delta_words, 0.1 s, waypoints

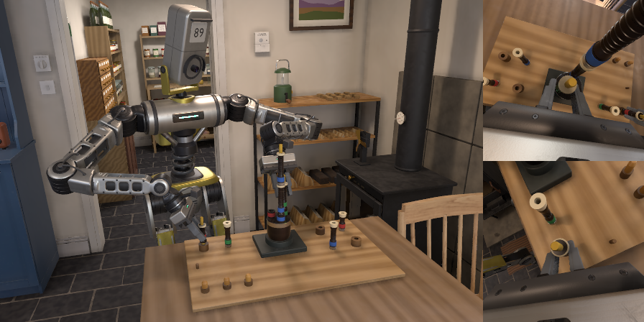R -146 593 1058, 55 83 -2, -5 1 -100, 18. L 116 469 1089, 13 82 -55, -97 0 -23, 29. Base. Camera 658, -1 31 95, 100 4 0

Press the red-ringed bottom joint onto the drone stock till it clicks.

R up 14 tipaway 0 close 18 L left 2 up 10 away 7 B500500500
